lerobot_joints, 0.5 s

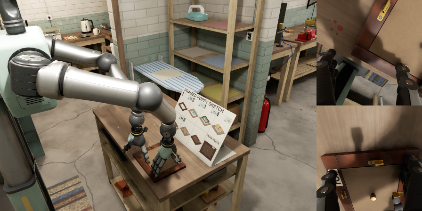R joints 74 24 -124 72 -44 1 -44, 523 -184 30, -2 8 -100, -100 -8 1, 126, tips 0 -78 144, 23 78 145, 0 75 146, -23 74 147. L joints 70 -8 -122 67 -62 -5 -72, 419 -37 42, -5 9 -99, 49 -87 -11, 122, tips 0 65 150, 23 -74 147, 0 -74 147, -23 -74 147. Torso joints 903. Base. Camera 123 -984 878, 37 79 -48, 89 -45 -5
{"right_j1.pos": 74.1, "right_j2.pos": 24.1, "right_j3.pos": -124.2, "right_j4.pos": 71.7, "right_j5.pos": -44.3, "right_j6.pos": 1.3, "right_j7.pos": -43.5, "right_grip.pos": 100, "right_thumb_x.pos": 0.0, "right_thumb_y.pos": -77.7, "right_thumb_z.pos": 144.3, "right_index_x.pos": 23.0, "right_index_y.pos": 78.0, "right_index_z.pos": 145.2, "right_middle_x.pos": 0.0, "right_middle_y.pos": 75.3, "right_middle_z.pos": 146.3, "right_ring_x.pos": -23.0, "right_ring_y.pos": 73.9, "right_ring_z.pos": 146.6, "left_j1.pos": 70.3, "left_j2.pos": -8.1, "left_j3.pos": -121.6, "left_j4.pos": 66.6, "left_j5.pos": -62.4, "left_j6.pos": -5.2, "left_j7.pos": -71.8, "left_grip.pos": 97, "left_thumb_x.pos": 0.0, "left_thumb_y.pos": 65.4, "left_thumb_z.pos": 149.6, "left_index_x.pos": 23.0, "left_index_y.pos": -74.2, "left_index_z.pos": 147.0, "left_middle_x.pos": 0.0, "left_middle_y.pos": -74.1, "left_middle_z.pos": 146.9, "left_ring_x.pos": -23.0, "left_ring_y.pos": -73.9, "left_ring_z.pos": 146.9, "t1.pos": 902.9, "forward.pos": 0.0, "left.pos": 0.0, "turn_left.pos": 0.0}

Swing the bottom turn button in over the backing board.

{"right_j1.pos": 72.3, "right_j2.pos": 24.1, "right_j3.pos": -124.4, "right_j4.pos": 70.3, "right_j5.pos": -42.0, "right_j6.pos": 1.5, "right_j7.pos": -44.5, "right_grip.pos": 95, "right_thumb_x.pos": 0.0, "right_thumb_y.pos": -71.5, "right_thumb_z.pos": 146.2, "right_index_x.pos": 23.0, "right_index_y.pos": 62.7, "right_index_z.pos": 150.2, "right_middle_x.pos": 0.0, "right_middle_y.pos": 70.3, "right_middle_z.pos": 148.3, "right_ring_x.pos": -23.0, "right_ring_y.pos": 73.6, "right_ring_z.pos": 146.7, "left_j1.pos": 69.1, "left_j2.pos": -10.4, "left_j3.pos": -120.5, "left_j4.pos": 61.8, "left_j5.pos": -63.6, "left_j6.pos": -5.0, "left_j7.pos": -79.1, "left_grip.pos": 100, "left_thumb_x.pos": 0.0, "left_thumb_y.pos": 96.7, "left_thumb_z.pos": 131.9, "left_index_x.pos": 23.0, "left_index_y.pos": -74.0, "left_index_z.pos": 147.1, "left_middle_x.pos": 0.0, "left_middle_y.pos": -74.2, "left_middle_z.pos": 147.0, "left_ring_x.pos": -23.0, "left_ring_y.pos": -73.7, "left_ring_z.pos": 147.0, "t1.pos": 901.8, "forward.pos": 0.0, "left.pos": -0.1, "turn_left.pos": 0.0}
